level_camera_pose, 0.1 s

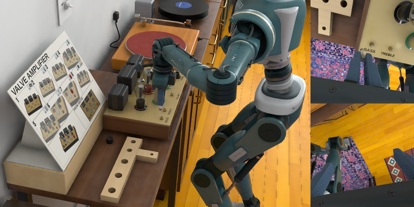R 412 776 2104, 0 100 0, 41 0 91, 110. L 59 922 1409, 0 100 -1, 22 1 97, 9. Base. Camera 1848, 2 55 83, 100 -4 0
R603694776500600500541500591110 L515730602500600499522501597009 B500500500

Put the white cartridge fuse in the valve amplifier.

L517725615500600500522500597000
